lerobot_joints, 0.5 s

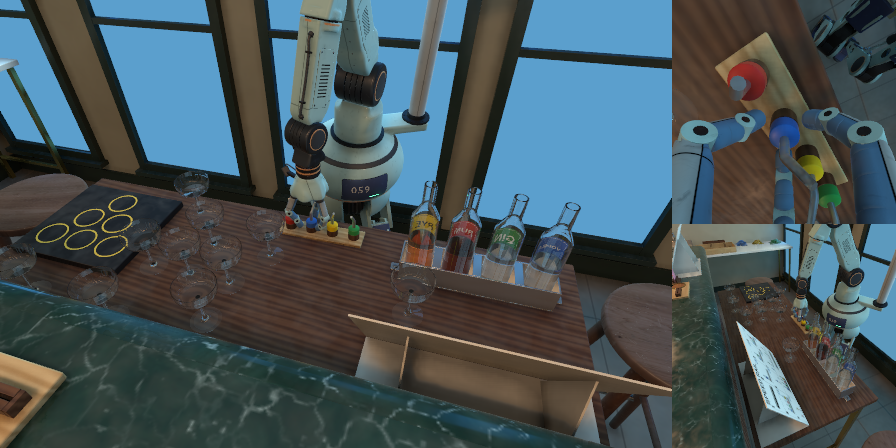R joints 37 20 139 18 15 -147, 232 -197 39, 0 -1 -100, -3 100 -1, 40, tips 0 -28 147, 24 14 146, -24 14 146. Torso joints 273. Base. Camera 1044 -299 714, -75 16 -64, 21 98 -1
{"j1.pos": 37.3, "j2.pos": 20.3, "j3.pos": 139.2, "j4.pos": 18.4, "j5.pos": 14.6, "j6.pos": -146.6, "grip.pos": 28, "thumb_x.pos": 0.0, "thumb_y.pos": -28.5, "thumb_z.pos": 146.8, "index_x.pos": 24.3, "index_y.pos": 14.0, "index_z.pos": 146.3, "middle_x.pos": -24.1, "middle_y.pos": 13.7, "middle_z.pos": 146.2, "t1.pos": 273.4, "forward.pos": 0.0, "left.pos": 0.0, "turn_left.pos": 0.0}

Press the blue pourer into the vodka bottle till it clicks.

{"j1.pos": 37.3, "j2.pos": 20.4, "j3.pos": 139.3, "j4.pos": 19.0, "j5.pos": 14.2, "j6.pos": -147.2, "grip.pos": 21, "thumb_x.pos": 0.0, "thumb_y.pos": -22.5, "thumb_z.pos": 146.8, "index_x.pos": 20.4, "index_y.pos": 12.1, "index_z.pos": 146.3, "middle_x.pos": -20.1, "middle_y.pos": 11.7, "middle_z.pos": 146.2, "t1.pos": 273.5, "forward.pos": 0.0, "left.pos": -0.1, "turn_left.pos": 0.0}
